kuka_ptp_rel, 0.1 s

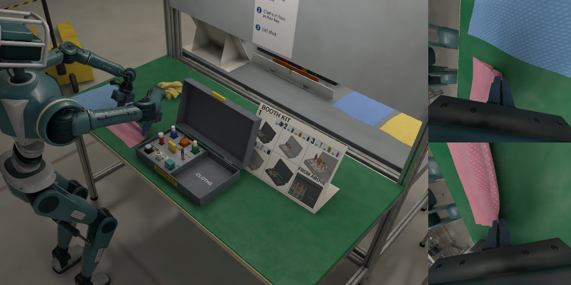R joints 81 19 -106 64 -69 89 -47, 458 -116 827, -46 1 -89, 89 0 -46, 3. L joints 86 15 -115 63 -62 85 -48, 460 104 827, -45 0 -89, 89 1 -45, 2. Torso joints 392. Base. Camera -400 -1443 2094, 54 54 -65, 71 -70 1

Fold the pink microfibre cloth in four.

R: PTP_REL {A1 -0.20, A2 -0.39, A3 0.00, A4 -0.91, A5 0.15, A6 0.36, A7 -0.44}
R: GRIP(3.3)
L: PTP_REL {A1 -0.30, A2 -0.34, A3 0.08, A4 -1.04, A5 0.12, A6 0.35, A7 -0.60}
L: GRIP(3.1)
